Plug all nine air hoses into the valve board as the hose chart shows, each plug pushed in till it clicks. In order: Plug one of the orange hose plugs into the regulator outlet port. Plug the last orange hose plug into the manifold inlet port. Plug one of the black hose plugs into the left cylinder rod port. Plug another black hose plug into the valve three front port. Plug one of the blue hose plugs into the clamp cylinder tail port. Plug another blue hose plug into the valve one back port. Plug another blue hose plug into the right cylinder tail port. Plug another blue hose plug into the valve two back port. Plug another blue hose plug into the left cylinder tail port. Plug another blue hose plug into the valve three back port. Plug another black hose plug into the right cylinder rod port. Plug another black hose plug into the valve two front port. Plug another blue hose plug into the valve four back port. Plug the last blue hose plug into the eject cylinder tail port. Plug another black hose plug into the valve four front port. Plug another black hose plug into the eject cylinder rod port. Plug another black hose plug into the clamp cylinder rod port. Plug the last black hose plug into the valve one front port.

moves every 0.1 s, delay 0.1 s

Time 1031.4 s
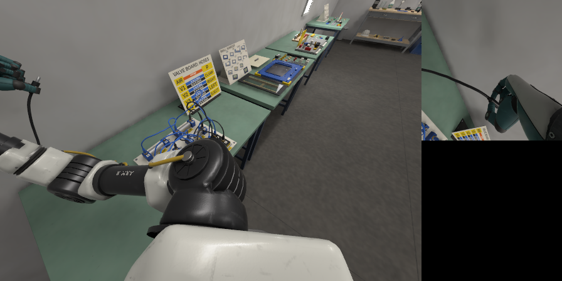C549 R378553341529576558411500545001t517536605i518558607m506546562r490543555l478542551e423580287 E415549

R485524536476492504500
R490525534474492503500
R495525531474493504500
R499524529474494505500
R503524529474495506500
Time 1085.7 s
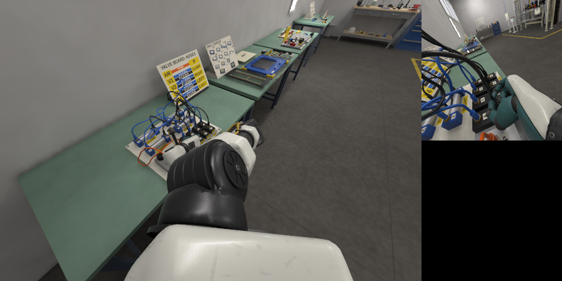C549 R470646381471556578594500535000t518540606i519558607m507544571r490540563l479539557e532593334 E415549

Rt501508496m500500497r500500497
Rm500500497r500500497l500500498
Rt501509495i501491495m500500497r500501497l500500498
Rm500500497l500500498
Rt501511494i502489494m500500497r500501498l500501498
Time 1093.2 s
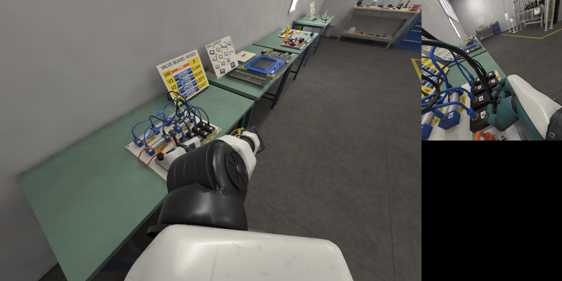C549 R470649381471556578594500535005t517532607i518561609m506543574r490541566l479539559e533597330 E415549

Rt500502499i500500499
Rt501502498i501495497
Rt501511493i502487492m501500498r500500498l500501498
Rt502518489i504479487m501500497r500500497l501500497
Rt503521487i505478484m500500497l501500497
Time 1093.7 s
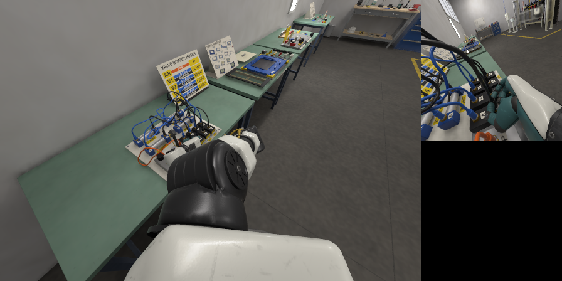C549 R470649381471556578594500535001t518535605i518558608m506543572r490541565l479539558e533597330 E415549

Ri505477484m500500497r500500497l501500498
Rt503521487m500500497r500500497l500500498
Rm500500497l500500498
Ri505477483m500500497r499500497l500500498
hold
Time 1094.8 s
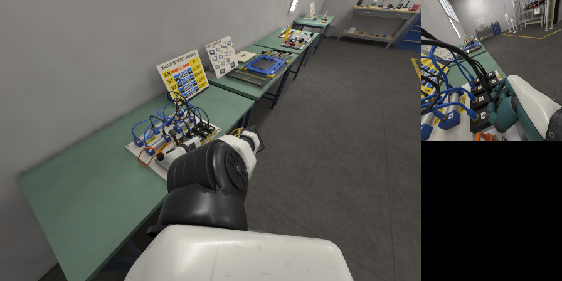C549 R470649381471556578594500535001t518535605i519558609m506544563r490542557l478541552e533597331 E415549

R501504499t503518489i505478484m500501500r500501499l500501499
R501506499t503520487i505477482
R501507500t502520488r500501499
R502507500i505477483
R503507499
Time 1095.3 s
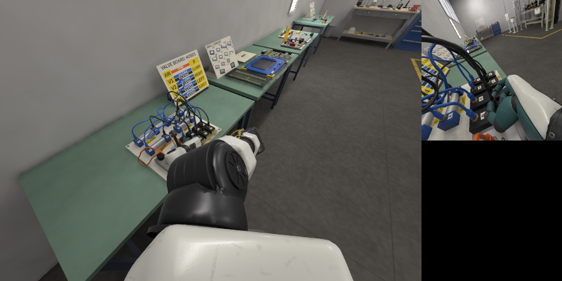C549 R471650382471555578594500535000t520536604i519557608m506545563r490543556l478542551e533598330 E415549

R503507498
R503508497
hold
R502508496
R501508497
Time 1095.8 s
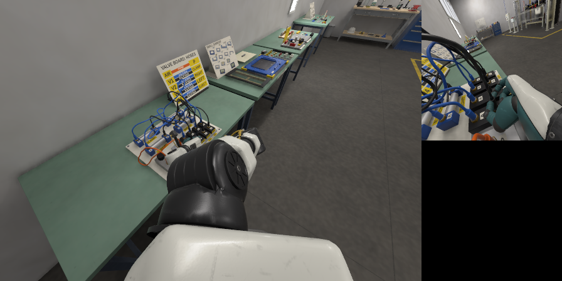C549 R471651382471555578593499536000t521536604i519557608m506545563r490543556l478542551e533598330 E415549

R501509498
R502509499
R503509500
R503509499
R504509498
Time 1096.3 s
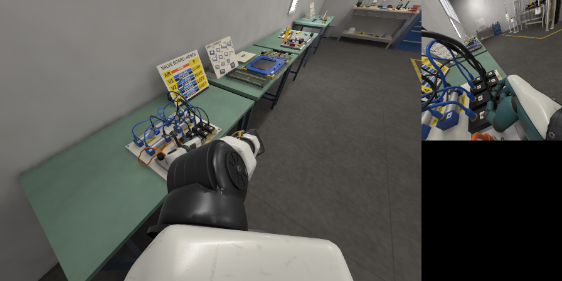C549 R471651383471555578593499536000t522536604i519557607m506545563r490543556l478542551e533599329 E415549

R503508497
R503505497
R502504497
hold
hold
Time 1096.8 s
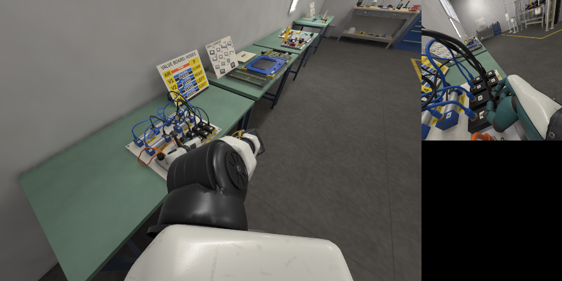C549 R471652382471555578594499535000t522536604i519557608m506545563r490543556l478542551e533599329 E415549

R501502498t499510495i502488493
R500500499t500500499i500499500
R500500500t500498500i499502500
R500500500t500496502i499503500
R500498498t498492501i499508499m500499503r500499502l500499501
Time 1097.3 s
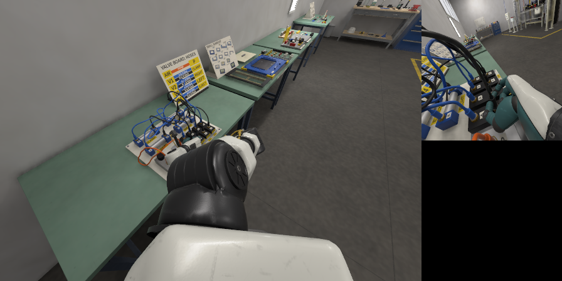C549 R471651382471556578594500535003t522534604i518559608m506545563r490543556l478542551e533598329 E415549

R501496495t496492501i499508499m500499507r500497503l501497503
R502492492t496494501i499505500m500498507r500498506l500499504
R503489488501500500500t498500501i500501500m500500506r500499504l500500504
R504490481506500502500t499502501m500500504l501499504
R506494475512500504500m500500503r500500502l501499504
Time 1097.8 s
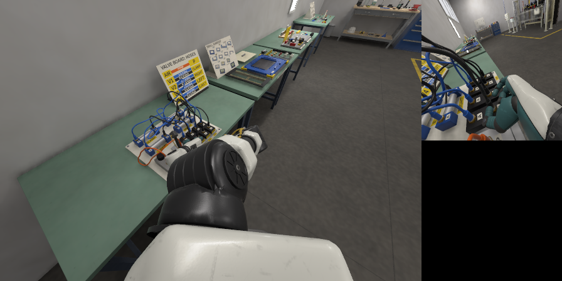C549 R473648378471554579594500535014t518526606i518567608m506543571r490540561l478540555e534596330 E415549

R506496474514500505500r500500502l501499503
R505497478512500504500m500500501r500500502
R502498488507500502500r500500502
R499499496r500500502l500500501
Rr500500502
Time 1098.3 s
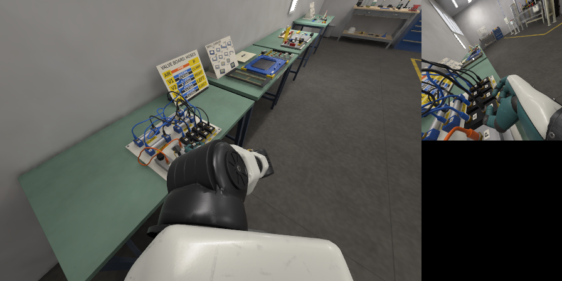C549 R475646369468538587594499535012t518528607i518566607m506543574r490540564l479539559e540608314 E415549

hold
R499498500t500501500
R496494507495500499500i500499500
R493491515490500497500
R490489519487500495500
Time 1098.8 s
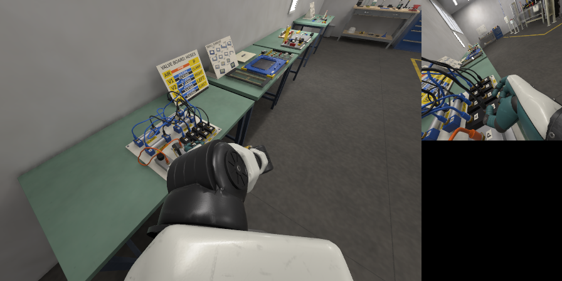C549 R474645371468542585594500535011t518528607i518566607m506543574r490540566l478539560e539607316 E415549

R490490519487500495500
R492497514492500496500
R494505509
R496506506
R497503504
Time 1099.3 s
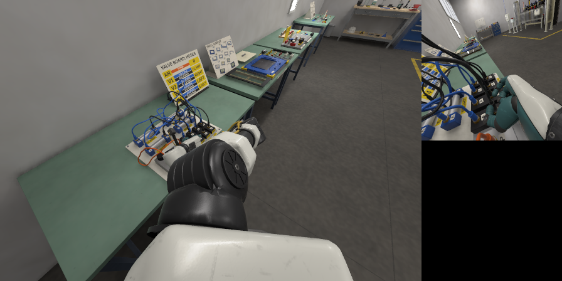C549 R471645379471556578594500535011t518529607i518566607m506543574r490540566l478539560e533591334 E415549

R498501502
hold
R498499500
hold
Rt500503500i500497500
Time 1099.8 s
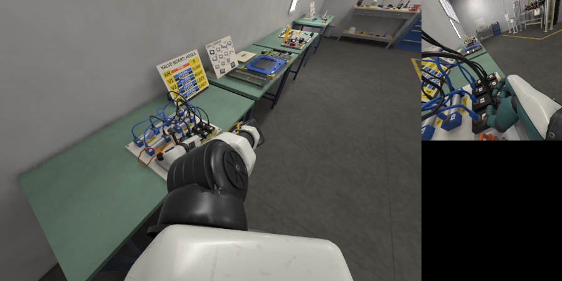C549 R470646380471556578594499535011t518529607i518566607m506543574r490540566l478539560e532593334 E415549

Rt500504500i500495501
Rt500504500
Ri501495500
Rt500502500i501494500
Rt500502500i501494500
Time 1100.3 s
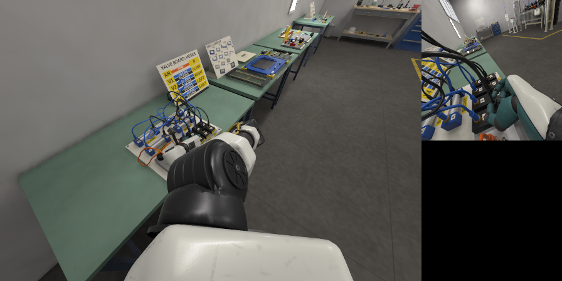C549 R470646380471556578594499535003t518533607i518559608m506543574r490540566l478539560e532593334 E415549

Rt500502500i500499500
Rt500503500
Rt500503500
Rt500503499
Rt500503499
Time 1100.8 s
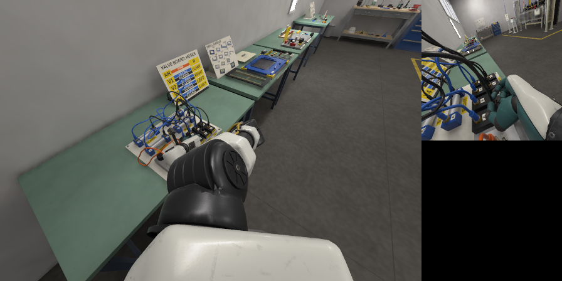C549 R470646380471556578594499535000t518537607i519558609m506543574r490540566l478539560e532593334 E415549

Rt500503498i501495498l500500499
Rt501506496i502491495m500500497r500500497l501500497
Rt501507495i502490494
Rt501508496m500500497r500500497l501501497
Ri501491495m500500497r500500497l501501497
Rm500500497
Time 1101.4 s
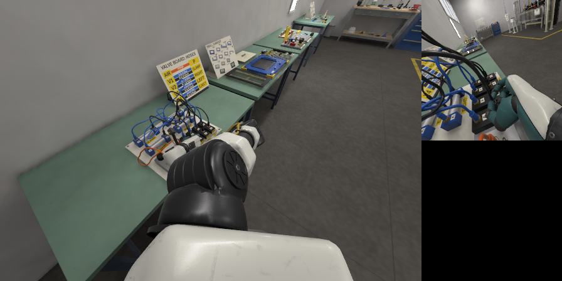C549 R470646380471556578594499535000t518538606i520556608m506543571r490540563l479540556e532593333 E415549

Rm500500497r500500497l500500498
Rt500508495m500500497r500501497l500500498
Ri500490495m500500497l500500498
Rt501509495m500500497r500501498l500501498
R499499499t501510495i502489494r500501498
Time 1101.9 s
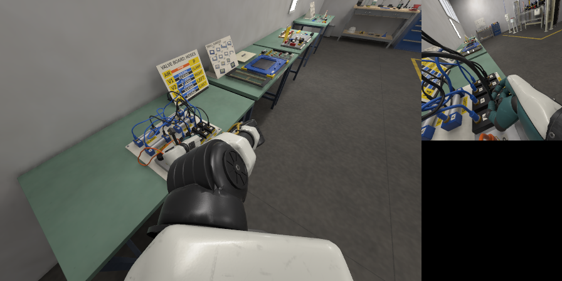C549 R470646381471556578594499535000t517538606i518556608m507544565r490541558l479540553e532593333 E415549

R500500500t502512493i503487492m500501498
R500501501t502514492i503486491r499501499l500501499
R500503500t502515491i503484490m500501499r499501499
R500504499499500500500t502517490i504483489r500501499
R502506499t502517490r500501499
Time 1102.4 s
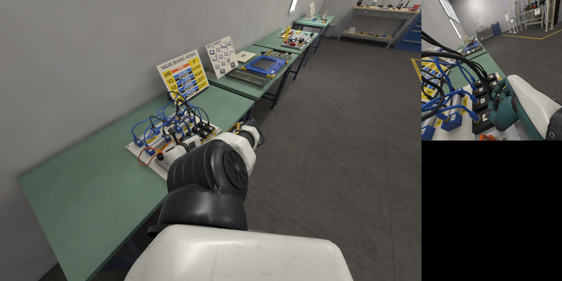C549 R471647381471555578594500535000t518539605i519555607m507545563r490542556l478542551e532593334 E415549

R502508500
R502510501
R501511500
R501511499
R502511498
